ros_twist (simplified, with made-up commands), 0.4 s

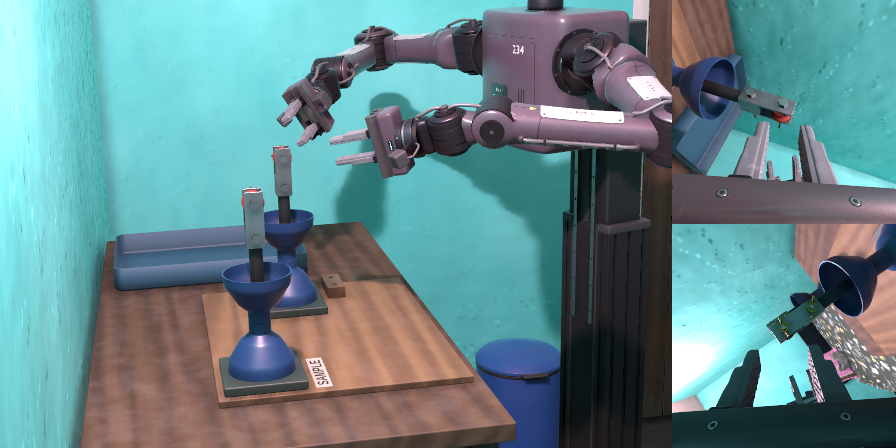R 565 -95 326, 62 74 -26, -50 12 -86, 43. L 575 135 324, 62 -75 -21, 25 -5 97, 27. Base. Camera 1334 1801 683, -39 -88 -26, -91 42 -3

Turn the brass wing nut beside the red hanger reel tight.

finished: true
